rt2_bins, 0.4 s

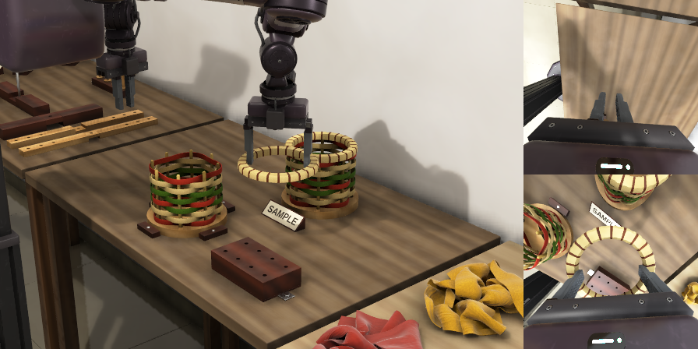R 431 -211 185, 1 0 -100, 67 -74 0, 101. L 370 282 187, 0 0 -100, 100 5 0, 19. Base. Camera -565 -1444 821, 56 73 -39, 79 -61 -1

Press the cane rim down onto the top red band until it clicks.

0 100 196 129 127 128 122 14 128 128 128 128 128 128 211 128 128 128
